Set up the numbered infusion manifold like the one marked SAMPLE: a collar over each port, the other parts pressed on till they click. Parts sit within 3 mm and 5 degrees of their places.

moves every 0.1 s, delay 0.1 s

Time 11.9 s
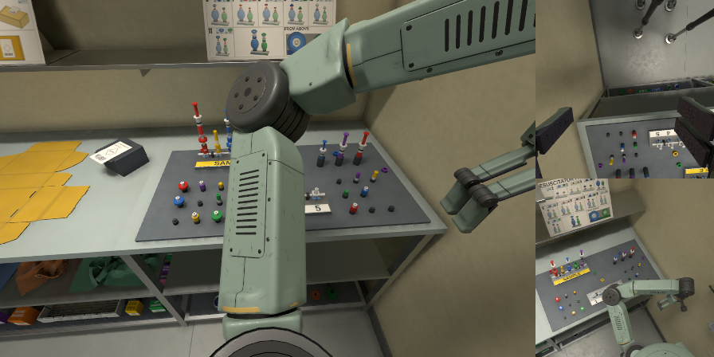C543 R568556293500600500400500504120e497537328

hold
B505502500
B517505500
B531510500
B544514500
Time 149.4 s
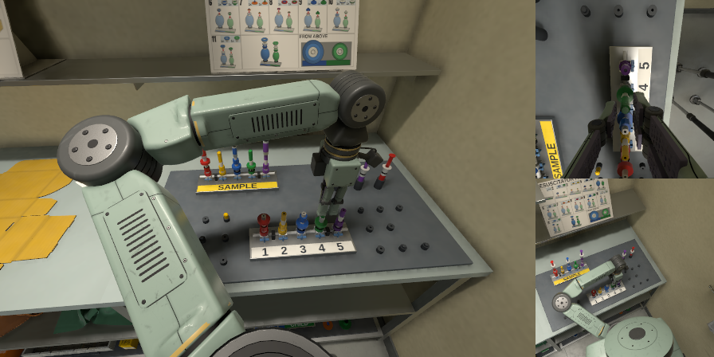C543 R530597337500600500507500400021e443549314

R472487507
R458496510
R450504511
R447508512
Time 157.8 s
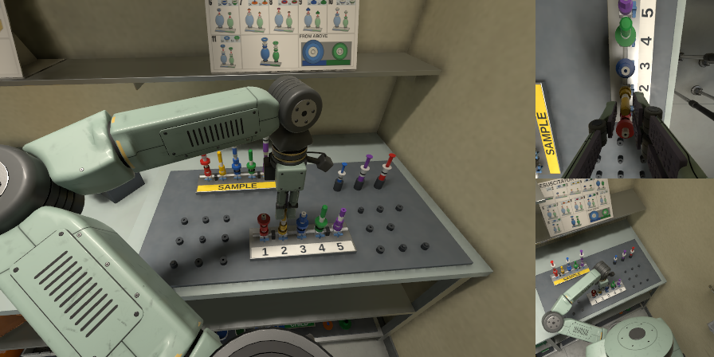C543 R506600336500600500507500400021e426548295

R500488500
R503482502500500500511
R509481509
R517485517
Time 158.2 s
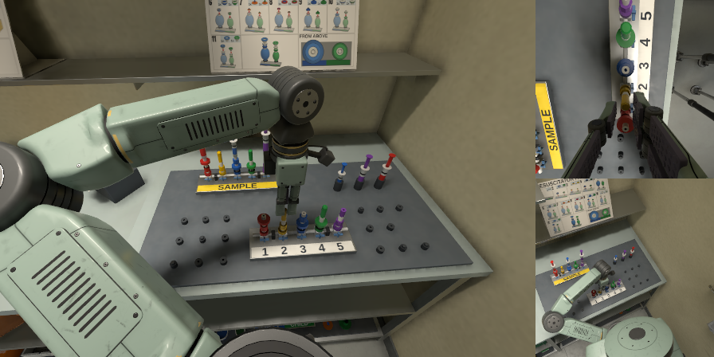C543 R507595337500600500507500400025e429545296

R526492527e525504534
R534498534e531511543
R537503537
R537504536
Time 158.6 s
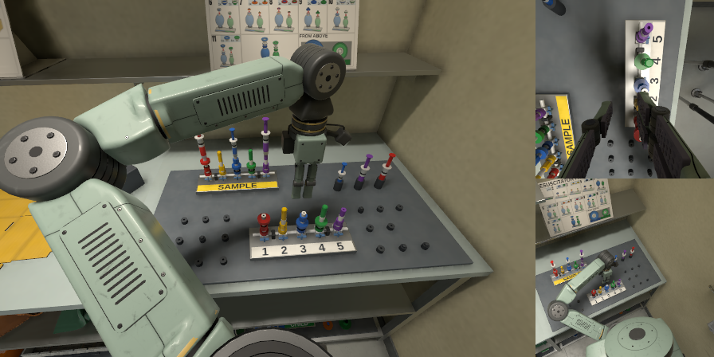C543 R519591349500600499507499400032e442546312

R536504535
R536505536
R536505537
R536505536
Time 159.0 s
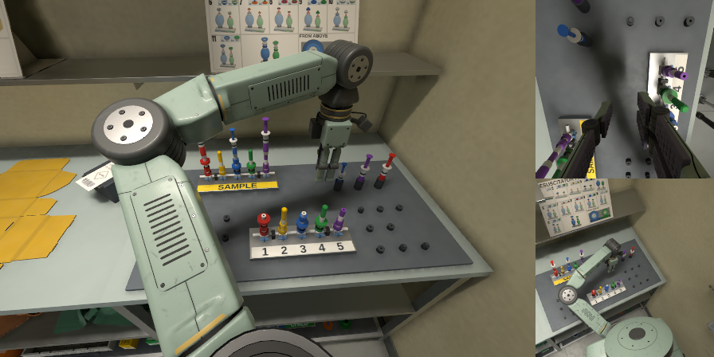C543 R535593365500600499507499400032e460547324

R535506535
R533507533
R527508528
R520508521
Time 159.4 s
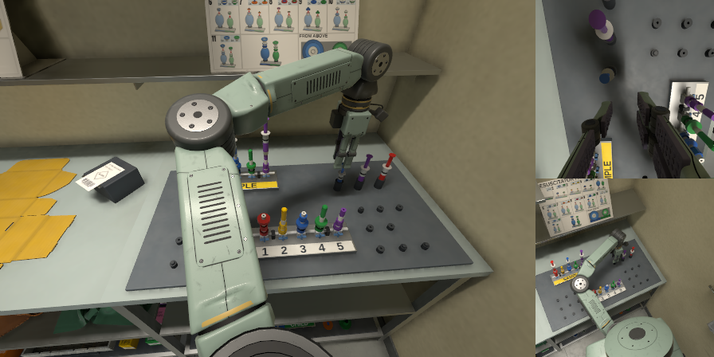C543 R550596379500600499507499400032e477550332

R511508513
R506507507
R502505502
hold
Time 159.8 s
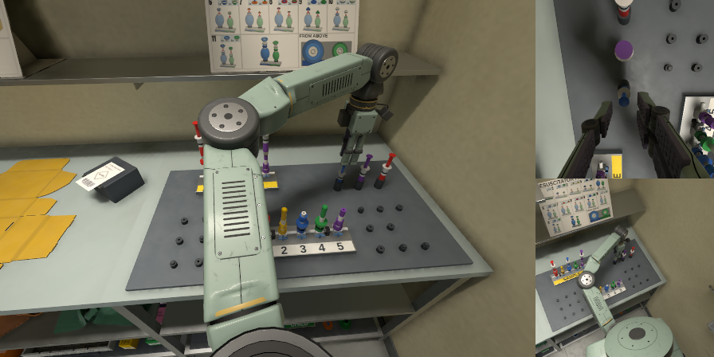C543 R555599384500600499507499400032e482552333

R499501500
hold
hold
hold
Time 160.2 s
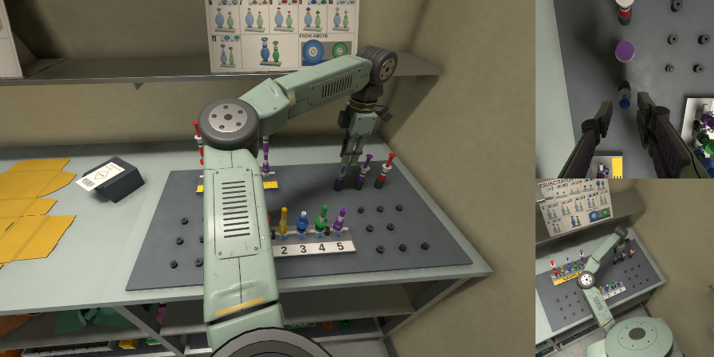C543 R555600384500600500507500400032e481552333

R500512500
R501524500
R500530501
R500529500500500500496
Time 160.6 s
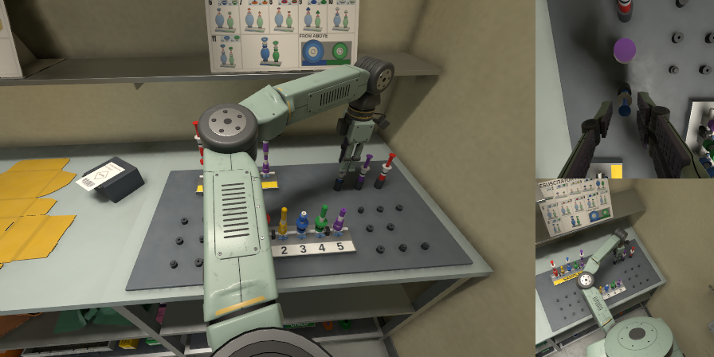C543 R555608384500600500507500400032e480556334

R500522500
R500513500
hold
R500502500
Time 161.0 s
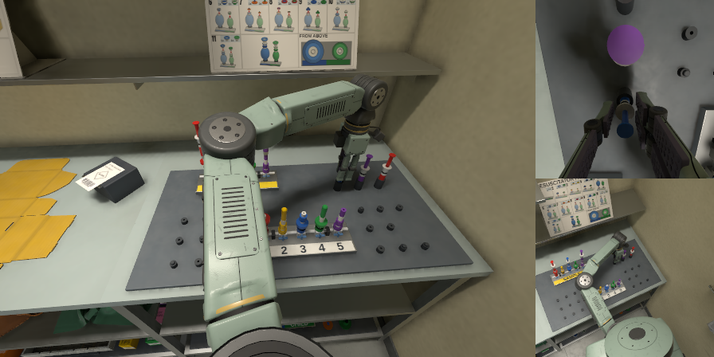C543 R555615384500600500507500400028e479559335

hold
R500500500500500500482
hold
hold
hold
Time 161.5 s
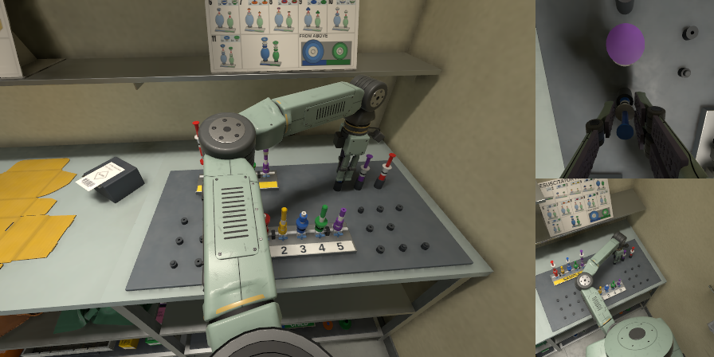C543 R555615384500600500507500400022e479559335

hold
hold
hold
hold
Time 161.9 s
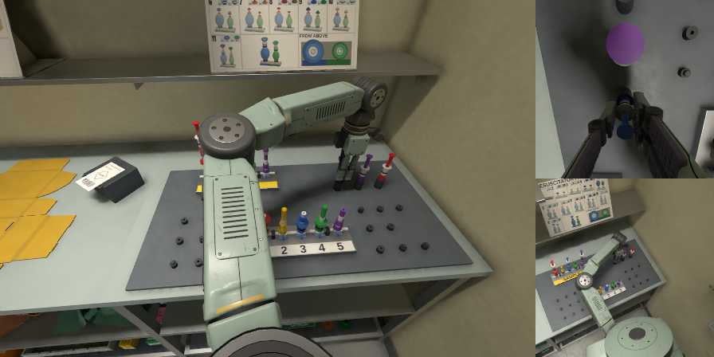C543 R555615384500600500507500400021e479559335

R500495500
R500487500
R500478500
R500472500
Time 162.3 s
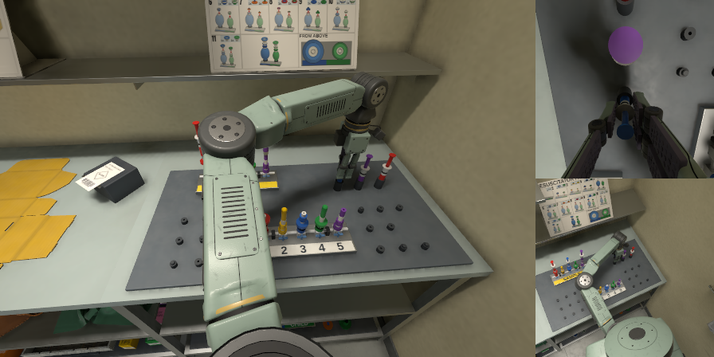C543 R555611384500600500507500400020e480556335

R495471494
R487476484
R479479474
R474480466
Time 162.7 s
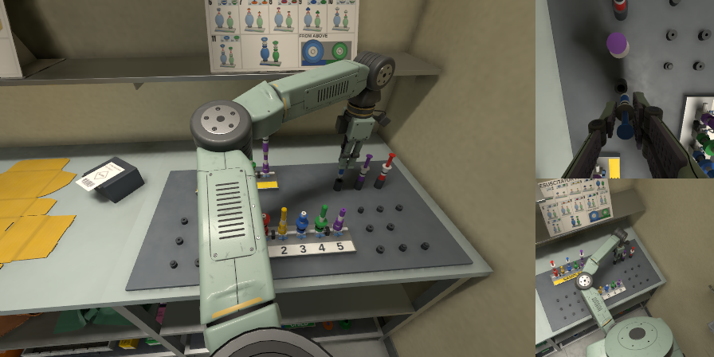C543 R551600379500600500507500400020e473550331

R471480461
R469480460
R468480460
R469481460
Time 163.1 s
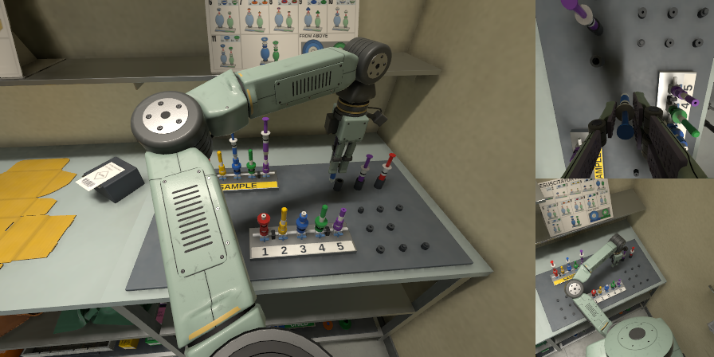C543 R538591363500600501507501400020e457544321

R469481459
R470481460
R472484463
R476488469
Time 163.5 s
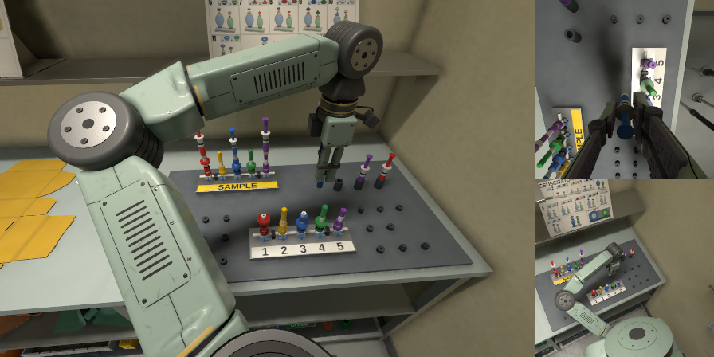C543 R525582346500600501507501400020e443541309

R482494477
R488500486
R495503493
R499503498
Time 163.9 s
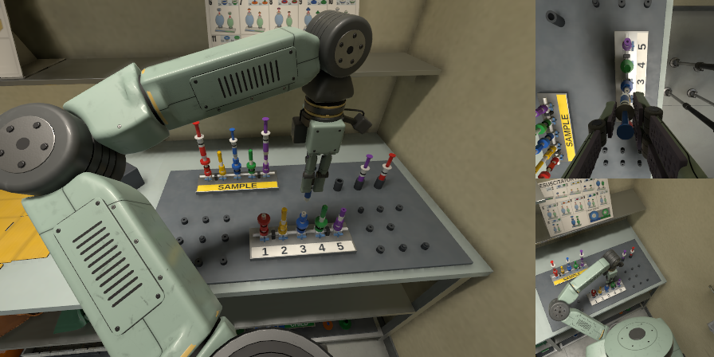C543 R518581337500600500507500400020e437542304

R500502500
hold
hold
hold
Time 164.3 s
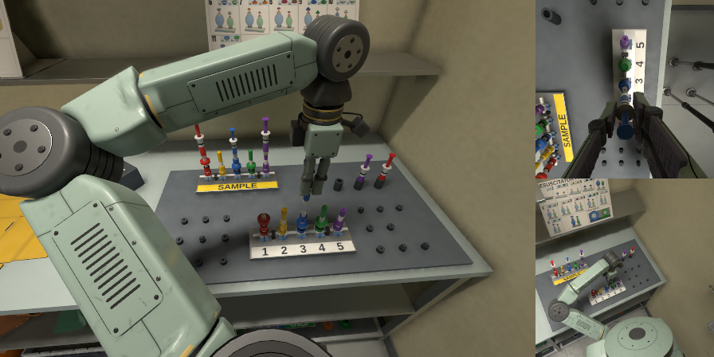C543 R518581337500600500507500400020e437542304

R500509500
R500517500
R500517500
R500512499
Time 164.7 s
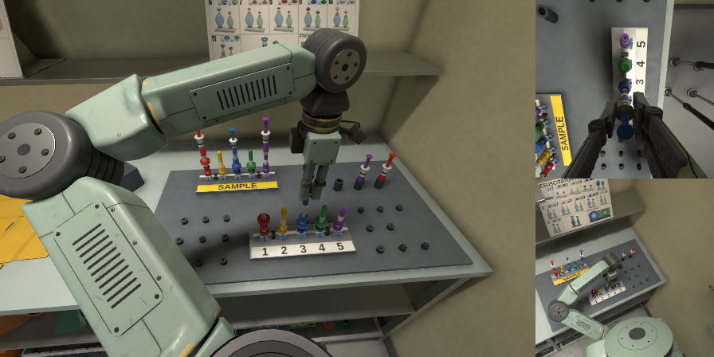C543 R518587337500600500507500400020e436544305

R500508499
R500506500
R500506501
R500506500
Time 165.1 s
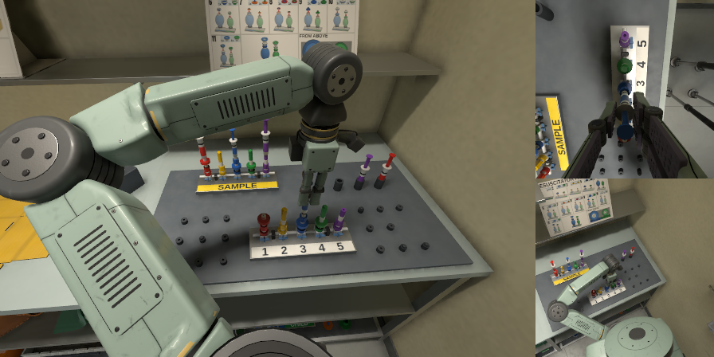C543 R518590337500600500507500400020e435545305

hold
R500502500
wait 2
R500509500
R500515500
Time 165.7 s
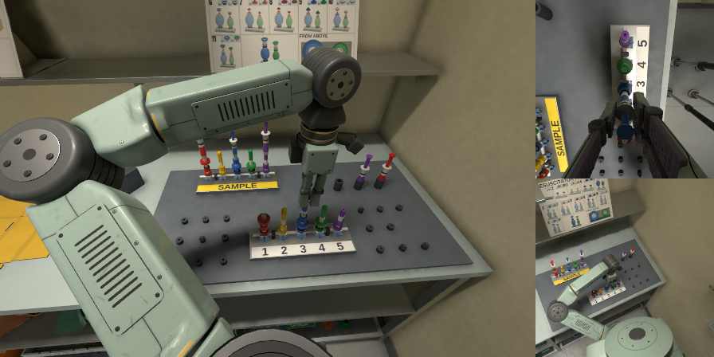C543 R518591337500600500507500400020e435546305

R500516500
R500514501
R500507501
R500501501
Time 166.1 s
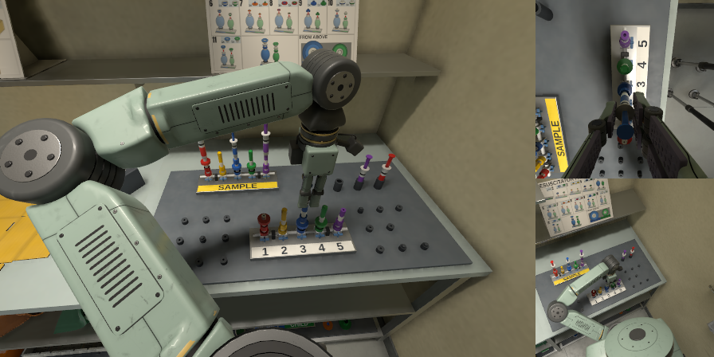C543 R518591337500600500507500400020e436546306

R500499500
R500499500
hold
hold
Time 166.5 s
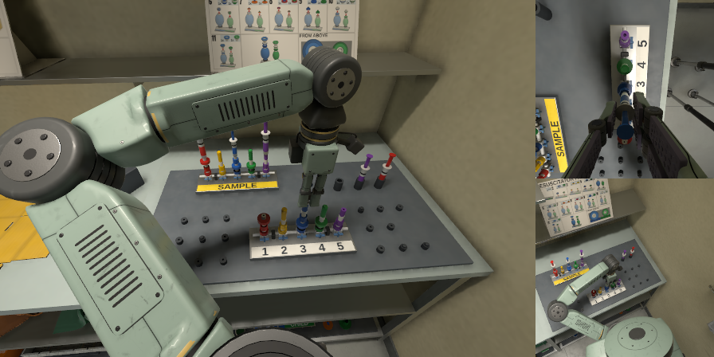C543 R518590337500600500507500400020e435546305

R500499500500500500511
hold
hold
hold
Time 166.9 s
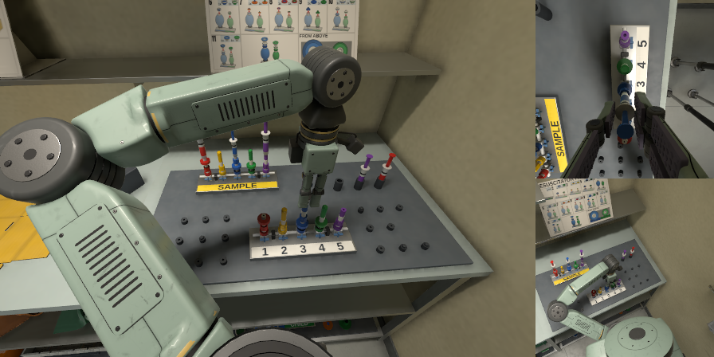C543 R518590337500600500507500400032e435546305

R500496500
R500488500
R500479500
R500474500
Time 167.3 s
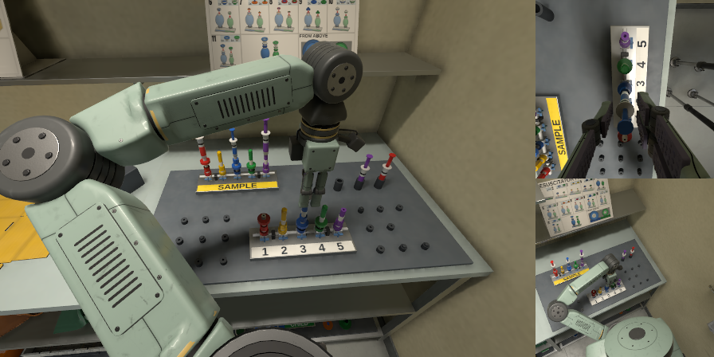C543 R518585337500600500507500400032e436544305

R503471502500500500504
R507472507
R516479515
R526489524
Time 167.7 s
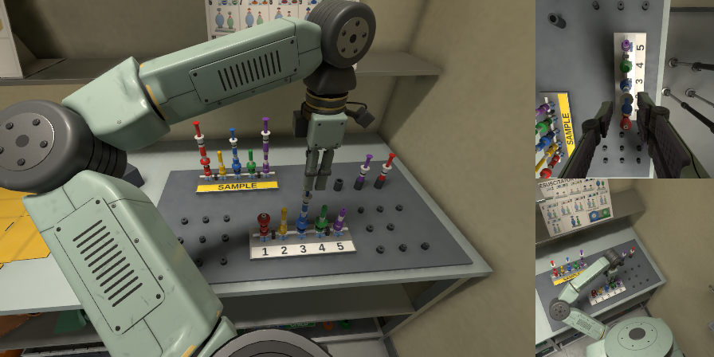C543 R520575339500600500507500400032e442538307

R534498530
R536506532e537505531
R538510534e539515535
R537513534e538514530
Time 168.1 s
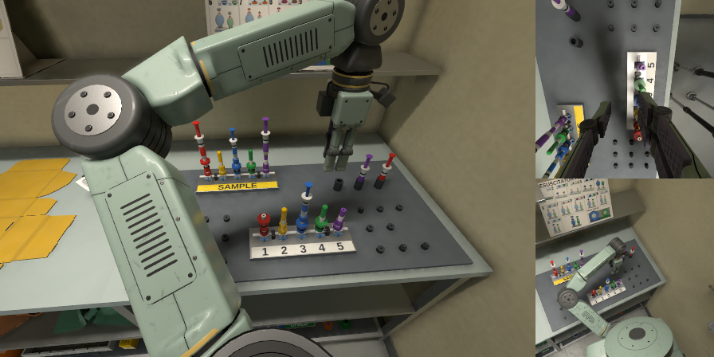C543 R535574352500600499507499400036e458540320

R537513534
R537512533
R537512533
R536513533
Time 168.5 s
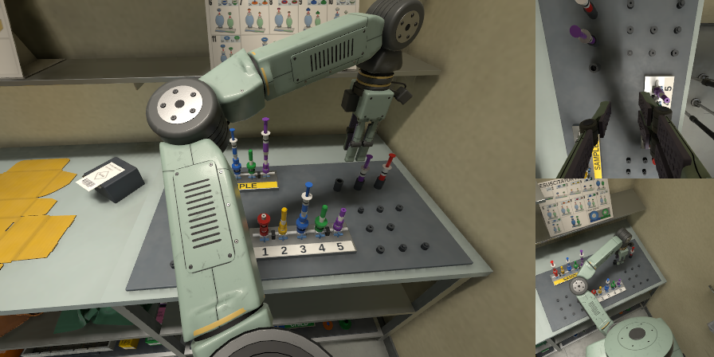C543 R551580366500600499507499400036e476543329

R536514533
R535516533
R530518528
R524520522
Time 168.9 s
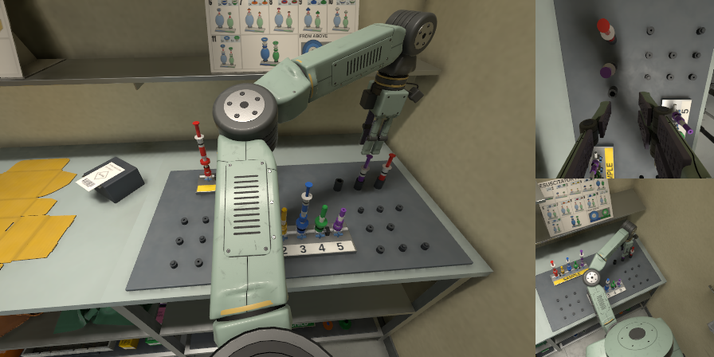C543 R568586381500600498507498400036e496548333

R515518514
R508515508
R502510503
R500506500
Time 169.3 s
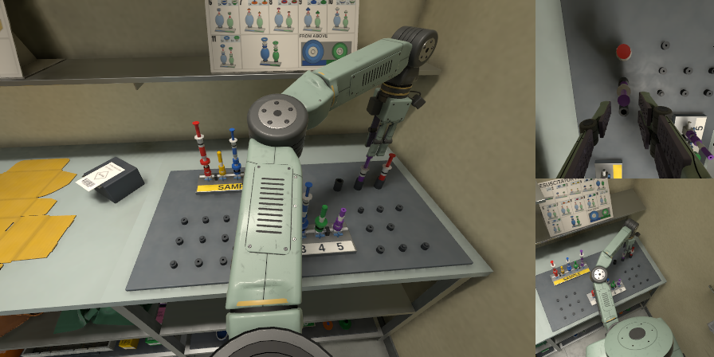C543 R572592385500600499507499400036e501551334

R500503500501500500500
hold
hold
hold
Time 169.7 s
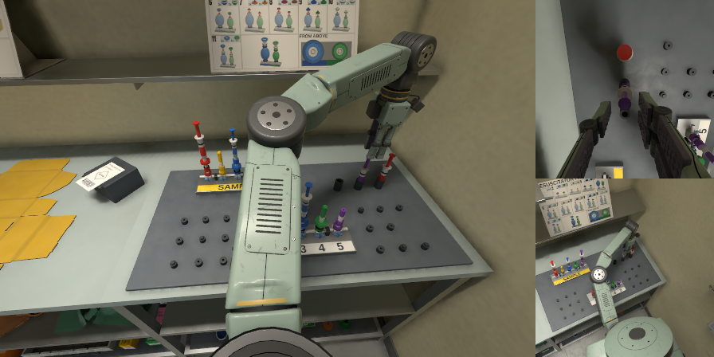C543 R572593385500600500507500400036e500552335

R500514500
R500527500
R500534501
R500533500500500500496
